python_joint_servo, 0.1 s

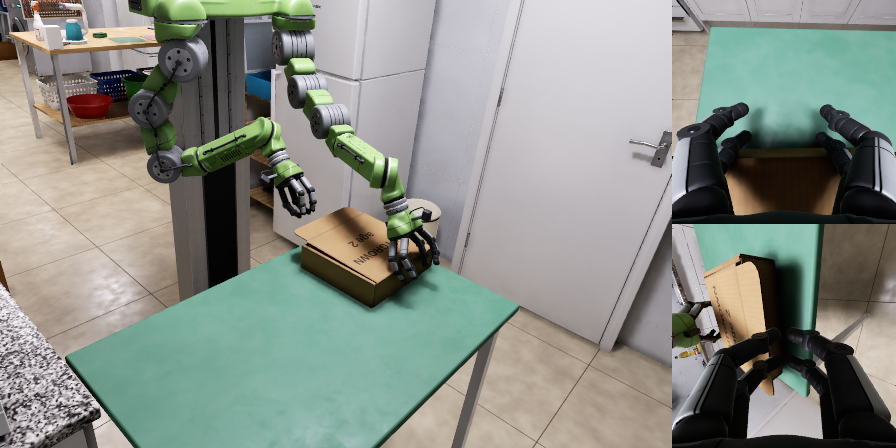R joints -46 -36 33 120 118 101 8, 411 -45 92, 70 0 -71, -71 1 -70, 5, tips 18 -11 147, 18 11 147, -18 10 147, -18 -10 146. L joints -20 49 14 27 5 -67 133, 788 -12 72, 57 0 -82, 0 -100 0, 79, tips 19 48 147, 18 -48 147, -18 -48 147, -18 48 147. Torso joints 743. Base. Camera 1304 -947 747, -57 67 -48, 73 68 7
right.servo_j([-0.794, -0.622, 0.572, 2.102, 2.062, 1.766, 0.148])
right.gripper.move(0.005)
right.move_thumb(0.018, -0.011, 0.147)
right.move_index(0.018, 0.011, 0.147)
right.move_middle(-0.018, 0.010, 0.147)
right.move_ring(-0.018, -0.010, 0.146)
left.servo_j([-0.355, 0.859, 0.243, 0.471, 0.085, -1.177, 2.313])
left.gripper.move(0.079)
left.move_thumb(0.019, 0.048, 0.147)
left.move_index(0.018, -0.048, 0.147)
left.move_middle(-0.018, -0.048, 0.147)
left.move_ring(-0.018, 0.048, 0.147)
torso.move(0.743)
base.move(0.000, 0.000, 0.000)

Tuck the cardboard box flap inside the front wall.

right.gripper.move(0.006)
right.move_middle(-0.018, 0.011, 0.147)
left.servo_j([-0.360, 0.795, 0.296, 0.511, 0.098, -1.215, 2.321])
left.gripper.move(0.080)
left.move_middle(-0.018, -0.047, 0.147)
